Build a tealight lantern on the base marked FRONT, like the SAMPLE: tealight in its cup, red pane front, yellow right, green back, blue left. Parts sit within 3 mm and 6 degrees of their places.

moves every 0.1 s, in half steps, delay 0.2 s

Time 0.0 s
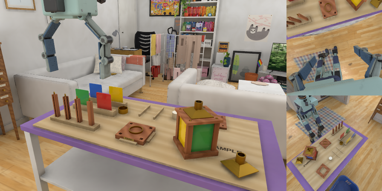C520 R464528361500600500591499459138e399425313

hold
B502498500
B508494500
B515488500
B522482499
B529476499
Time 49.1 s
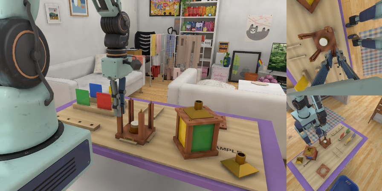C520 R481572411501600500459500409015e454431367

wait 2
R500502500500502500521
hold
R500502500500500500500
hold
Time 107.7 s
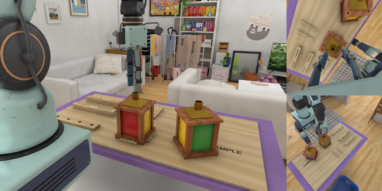C520 R494546413501600500535500406064e455426352

R489452480
R492470488
R498486496498500502500
hold
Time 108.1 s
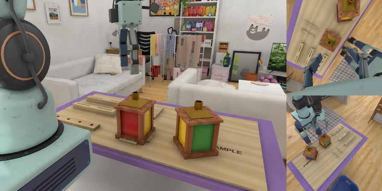C520 R490532407502600501535501406101e450423339

hold
hold
hold
hold
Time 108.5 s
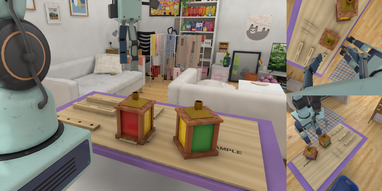C520 R490530407501600500535500406101e449423338

hold
hold
hold
hold
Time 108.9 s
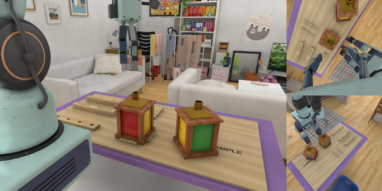C520 R490530407501600500535500406101e449423338

hold
hold
hold
hold
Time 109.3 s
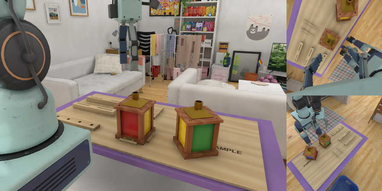C520 R490530407501600500535500406101e449423338

done
